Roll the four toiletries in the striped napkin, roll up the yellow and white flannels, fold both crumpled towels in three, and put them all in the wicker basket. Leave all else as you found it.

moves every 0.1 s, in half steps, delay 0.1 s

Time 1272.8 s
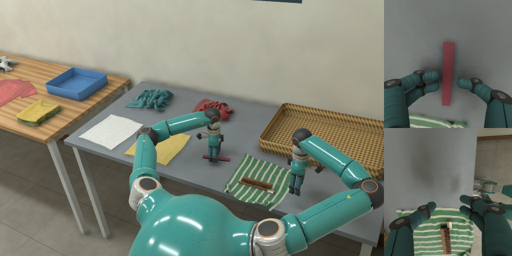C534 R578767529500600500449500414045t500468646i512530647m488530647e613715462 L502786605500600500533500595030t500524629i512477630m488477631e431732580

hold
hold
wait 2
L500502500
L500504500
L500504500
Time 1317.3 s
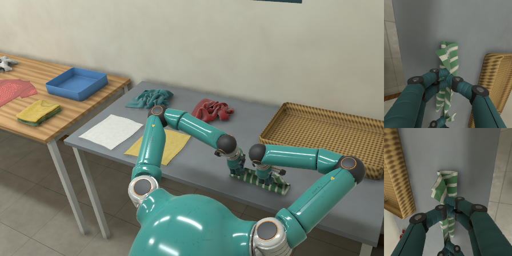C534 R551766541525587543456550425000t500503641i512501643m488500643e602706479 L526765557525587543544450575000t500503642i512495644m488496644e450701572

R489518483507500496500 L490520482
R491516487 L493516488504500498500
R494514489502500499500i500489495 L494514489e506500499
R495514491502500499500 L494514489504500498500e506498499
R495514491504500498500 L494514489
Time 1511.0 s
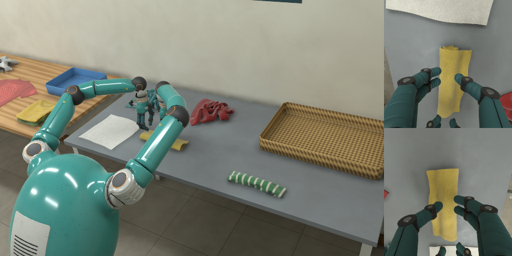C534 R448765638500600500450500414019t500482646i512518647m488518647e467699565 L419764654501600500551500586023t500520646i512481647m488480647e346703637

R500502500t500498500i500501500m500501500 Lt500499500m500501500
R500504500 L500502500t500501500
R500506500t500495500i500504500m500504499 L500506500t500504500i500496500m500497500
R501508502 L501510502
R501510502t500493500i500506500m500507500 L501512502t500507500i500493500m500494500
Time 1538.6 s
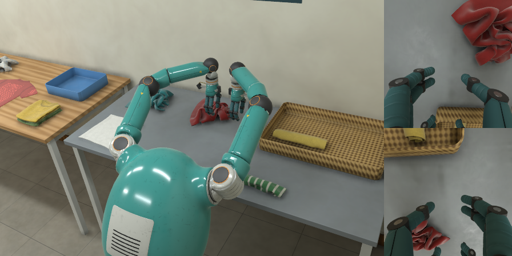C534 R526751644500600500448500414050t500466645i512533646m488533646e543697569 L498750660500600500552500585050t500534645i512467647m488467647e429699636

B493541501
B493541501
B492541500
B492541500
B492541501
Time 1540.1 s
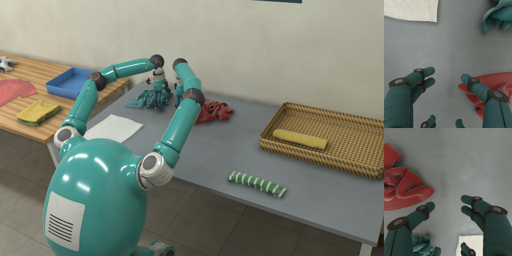C534 R464751667500600500449500414050t500466645i512533646m488533646e479697593 L436750683500600500552500586050t500534645i512467647m488467647e365699660

B493539500
B493538501
B493538501
B493537500
B493536500
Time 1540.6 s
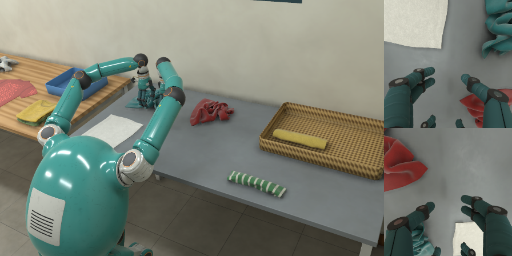C534 R444751674500600500449500414050t500466645i512533646m488533646e459697600 L416750690500600500551500586050t500534645i512467647m488467647e345699667

B494535501
B494534501
B494533500
B494533500
B494532500
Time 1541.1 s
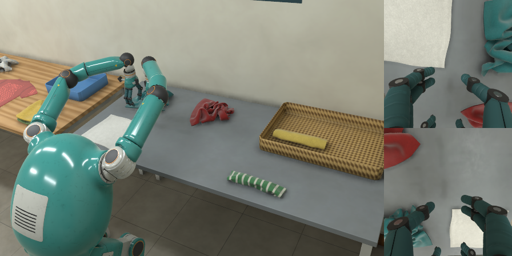C534 R427751681500600500449500414050t500466645i512533646m488533646e442697607 L398750696500600500551500586050t500534645i512467647m488467647e327699673

B494531500
B495529501
B495528501
B495527500
B495526500
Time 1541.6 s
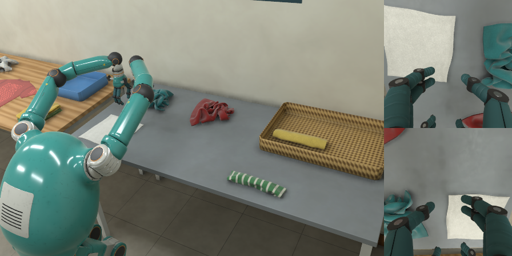C534 R411751686500600500449500414050t500466645i512533646m488533646e427697612 L383751702500600500551500586050t500534645i512467647m488467647e312699678

B496524500
B496523500
B496522500
B496520501
B497518501
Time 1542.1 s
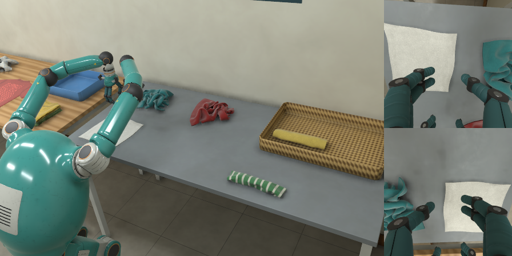C534 R399751691500600500449500414050t500466645i512533646m488533646e415697617 L371750706500600500551500586050t500534645i512467647m488467647e300699683

B497517500
B497516500
B497515500
B498513500
B498512500
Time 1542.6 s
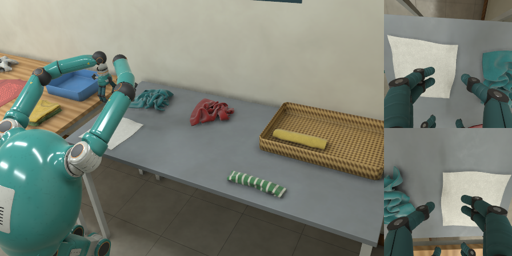C534 R391751693500600500449500414050t500466645i512533646m488533646e407697620 L363750709500600500551500586050t500534645i512467647m488467647e292699685

B498510500
B499508500
B499506500
B499505500
B499504500
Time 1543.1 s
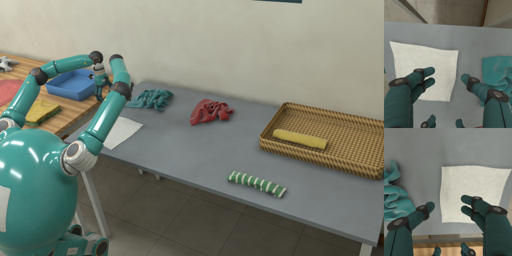C534 R387751695500600500449500414050t500466645i512533646m488533646e403697621 L359751711500600500551500586050t500534645i512467647m488467647e288699687

hold
hold
hold
R504512495 L500512500
R509524491500502500500t500505500i500497500m500497500 L496524502500502500500t500496499i500504499m500504499
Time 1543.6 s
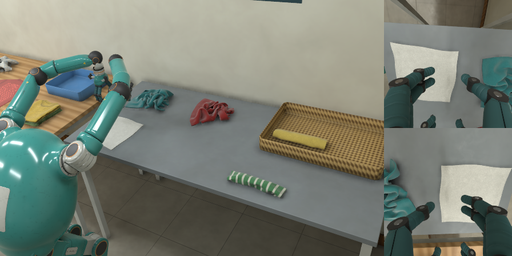C534 R387752695500600500449500414050t500466645i512533646m488533646e403697621 L359751711500600500551500586050t500534645i512467647m488467647e288699687

R516538487500504500500t500503500 L496538505500504500500t500497500i500503500m500503500
R518546483500504500500t500506499i500496500m500496500 L496546505500504500500t500494499i500504499m500505499
R520552482500504500500t500514497i500489498m500489498 L493552504500504500500t500487497i500510498m500510498
R520552482500504500500t500505500i500496500m500495500e528512485 L493554504500504500500t500496500i500504500m500505500
R522552481500504500500t500499501i500500501m500499501e525508484 L494552506500504500500t500498501i500503501
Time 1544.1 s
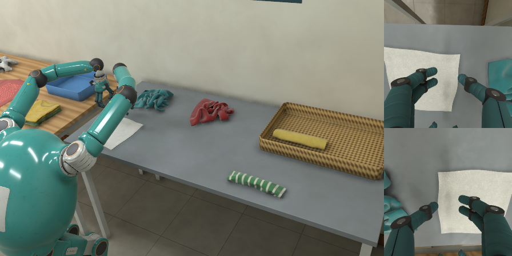C534 R392764690500600500446500416030t500477644i512524645m488524645e411700617 L357764712500600500554500584031t500523643i512475645m488476645e285704690

R519552481500506500500t500503500i500497500m500497500 L494552506500504500500t500498501i500502501m500502501
R519554481t500501501i500498501m500498501 L494552506500504500500t500488497i500509498m500509498
R518552483498504501500t500507499i500495499m500495499 L495552503500504500500t500500501i500501500m500501500
R512542489t500514495i500488497m500488497 L496542502t500493498i500507498m500507498
R506530494501502502500t500499500i500499500m500499500 L498530501t500505502i500498501m500497501
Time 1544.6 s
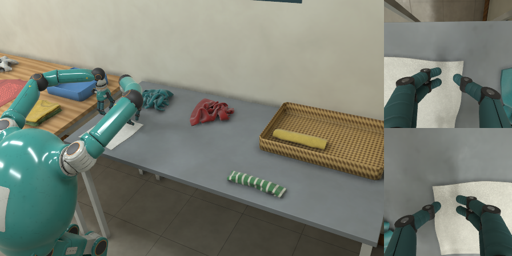C534 R396778686500600500443500418022t500482644i512521646m488520646e417705615 L356777713500600500557500582024t500520644i512479645m488480645e284710693

R503524496 L498526501m500498501
R502522499 L500524500
R500520500 L500518500
R498514501 L500514500
R498506501
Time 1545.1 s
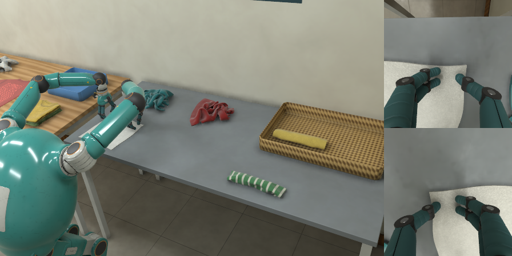C534 R397783686499600500443500418027t500477645i512522646m488522646e418708615 L355782713500600500557500582028t500523645i512478646m488478646e284713693

hold
Rt500499501
Li500499501
hold
R500504500t500505498i500496499m500496499 L500504500t500495498i500503499m500504499
R500506500t500511497i500492498m500491498 Lt500489497i500508498m500508498
Rt500513495i500490497m500490497 L501506502t500486495i500511497m500511497
Rt500509497i500493498 L501506502t500489497
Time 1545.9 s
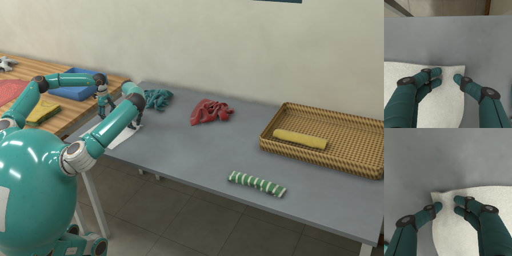C534 R397784685499600500443500418013t500486643i512515645m488515645e418708615 L355783713500600500557500582013t500514642i512484645m488484645e284713693

R501506502t500502500i500497500m500497500 Lt500496499i500504499m500505499
Rt500498502i500500501m500500501 L500504500t500501502i500500501m500501501
R500504500t500496503i500501502m500502502 Lt500503503m500499502
R503506501 L501506502t500504503i500498502m500498502
Ri500502502
hold
Rt500497501
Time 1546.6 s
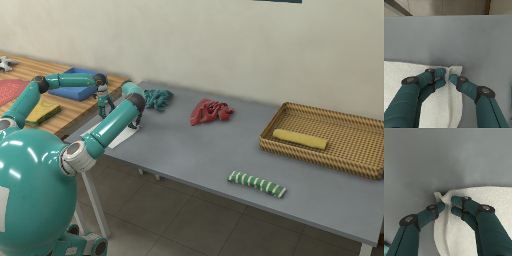C534 R397784686500600500443500418011t500485644i512513645m488513645e418708615 L356783713500600500557500582007t500512644i512488645m488488645e284713693

R500508500m500502501 Lt500503502
Ri500503501m500503501 Lt500505502i500497502m500497502
Rt500496501i500504501m500505501 Lt500507502i500495502m500495502
Rt500495502i500506502m500506502 Lt500508502i500494502m500493502
Rt500495502 L498508501t500508502i500494502
Rt500494502i500507502m500505502 Lt500507502i500493502m500493502
R502508499i500507502m500505502 L498508501t500507501i500493501m500493501
Rt500494502i500507502m500506502 Lt500506501i500493501
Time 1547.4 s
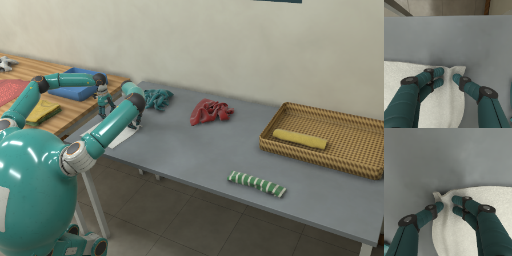C534 R397784686499600501443500418017t500482645i512516646m488516646e418708615 L356783713500600500557500582018t500518645i512484646m488484646e284713693

R502508499t500498501i500503501m500503501 L500508500t500502501i500497501m500497501
Rt500504499i500498500m500498499 Lt500495499i500504500m500504500
R500508500t500509497i500494499m500494498 Lt500486495i500511497m500511497
Rt500512496i500492498m500491498 Lt500478491i500517494m500517494
R503506501t500512495i500491497m500491497 Lt500480490i500516493m500516493
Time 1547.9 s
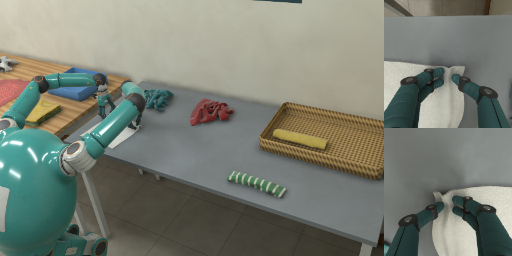C534 R396784685499600500443500418008t500488643i512513645m488513645e418708615 L355783713500600500557500582001t500509641i512490644m488490644e284713693

Rt500513494i500489496m500489496 Lt500488494i500511496m500511496
R503506501t500509497m500493498 Lt500492497i500508498m500507498
Rt500504499i500495499m500496499 L500504500t500494498i500506499m500505499
R500506500t500502500i500497500m500497500 L501506502t500496499i500504499m500504499
Rt500500501i500499501m500499501 Lt500497500i500503500m500502500
Rt500498502i500500501m500500501 Lt500500501i500501501m500501501
R503508501t500498502i500501501m500501501 L500508500t500501501i500500501m500499501
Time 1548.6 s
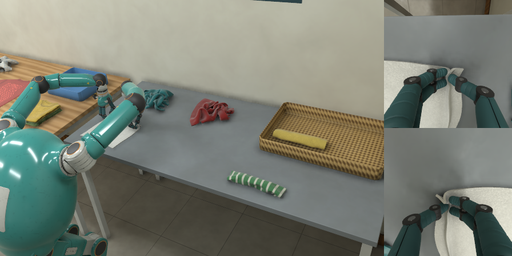C534 R397784686500600500443500418001t500491643i512510645m488509645e418708615 L356783713500600500557500582001t500509643i512491645m488491645e284713693

Li500501500m500501500
Lt500499500
Ri500499500m500499500 L501508502t500497499i500503499m500502499
Rt500504499i500496499m500496499 L501506502t500491496i500507497m500507497
Rt500508496i500492497m500492497 Lt500485493i500512495m500512495
Rt500509496
R502508499t500511494i500490496m500490496 Lt500484492i500513494m500513495
Rt500518490i500485493m500485493 L500508500t500483491i500515494m500514494
Ri500484493m500485493 Lt500482490i500515493m500515493
Rt500518490m500485493
Li500515493
Rt500518490 L501506502
hold
R503508501
L498508501
hold
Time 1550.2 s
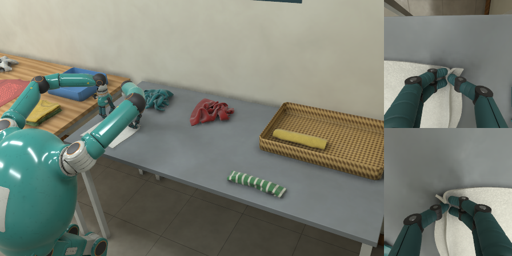C534 R397784686499600500443500418000t500493643i512508645m488508645e418708615 L355783713500600500557500582000t500508643i512492645m488492644e284713693

hold
R502502499499500498500 L500500500
R500494500 L500492500
R500482500 L500480500
R500470500m500485493 L499470498
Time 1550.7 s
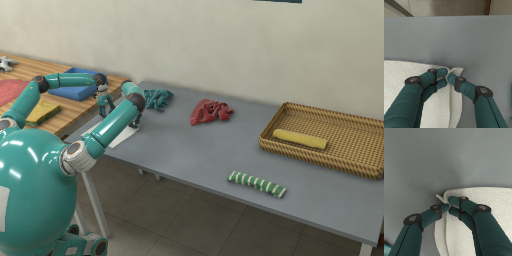C534 R397782686500600500443500418000t500493643i512508645m488508645e418707615 L356781713500600500557500582000t500508643i512492645m488492644e284712693

R500464500500498500500 L498464496
R499462498 L498462496499498498500
R499454498500498500500 L498452496
R499446498500498500500e492472493 L495446496500498500500
R499442498500498500500 L497442495
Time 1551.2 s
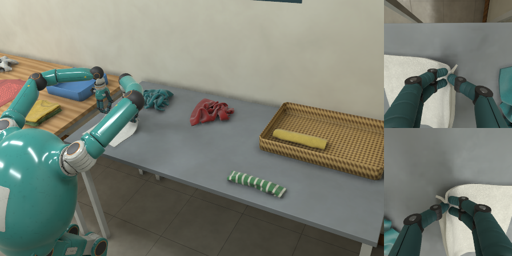C534 R396770685500600500444500417000t500493643i512508645m488508645e417702613 L355770712501600500556500583000t500508643i512492645m488492644e282707692

R498442496499498498500 L496442493498496501500
R499442498500496500500 L496440493498496501500
R499442498 L497442495
R500442500500498500500e486476499 L499442498500498500500
R502440504499498498500e480476502 L500442500
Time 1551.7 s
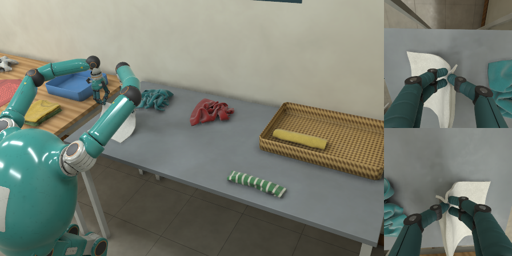C534 R396754685500600500446500416000t500493643i512508645m488508645e415696612 L354754711500600499554500584000t500508643i512492645m488492644e282701690

R504442507e480480504 L501442502500498500500
R505444509500498500500e480484509 L503442505501496502500
R505444509500496500500e477484508 L504442507
R505444509e474486512 L504444507500498500500
R506442511500498500500e473486513 L503442505
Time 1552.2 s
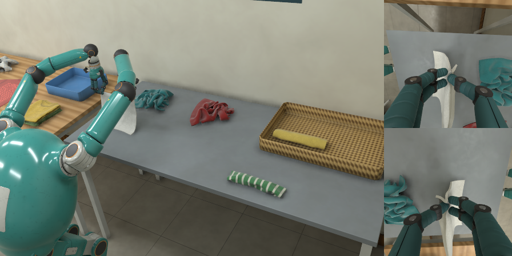C534 R397739687501600500448500414000t500493643i512508645m488508645e409692614 L355738712500600500552500586000t500508643i512492645m488492644e287695686

R506444511500498500500e469486514 L503444505500498500500
R504456507500498500500 L503456505
R503468505 L503468505
R502482504
L500496500502498499500
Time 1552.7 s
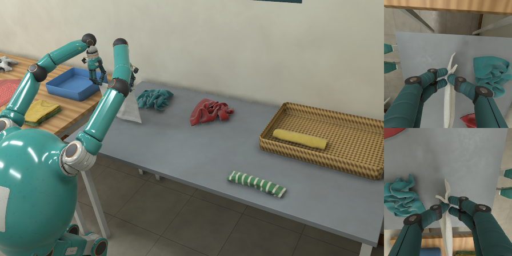C534 R398728689500600500449500414000t500493643i512508645m488507645e403689617 L356727713500600499551500586000t500508643i512492645m488492644e292692682

hold
hold
hold
hold
hold
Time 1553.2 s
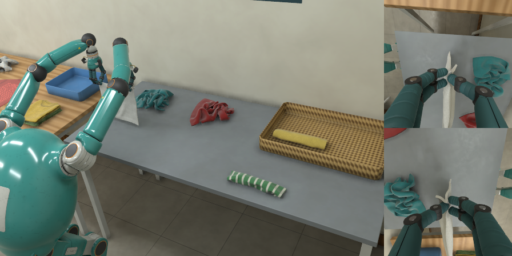C534 R398728689500600500449500414000t500493643i512508645m488507645e403689617 L356727713500600500550500586000t500508643i512492645m488492644e291691682

hold
hold
hold
hold
hold
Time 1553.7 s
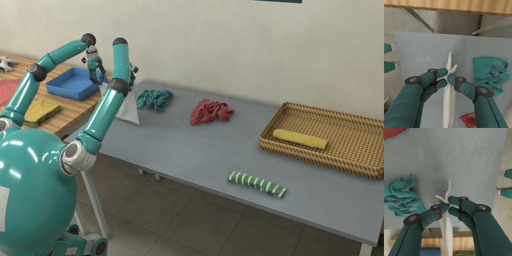C534 R398728689500600500449500414000t500493643i512508645m488507645e403689617 L356727713500600500550500586000t500508643i512492645m488492644e291691682

hold
R497506495 L497506495
R496514488 L494514489
R492524481500498500500 L490524482498500501500
R487530475 L487530475
